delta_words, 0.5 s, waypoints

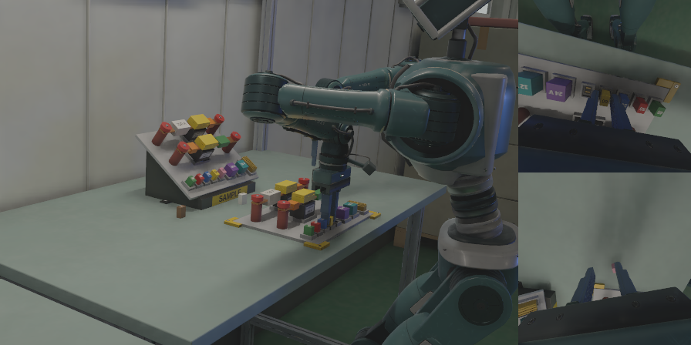R 207 391 1764, 0 100 1, 98 0 -22, 36. L 193 447 1421, 0 100 -1, -54 -1 -84, 22. Base. Camera 480, 2 24 97, 100 -7 0

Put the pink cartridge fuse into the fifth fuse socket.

R right 14 down 39 near 38 ccw 2 L left 21 up 55 near 20 ccw 7 B500500500
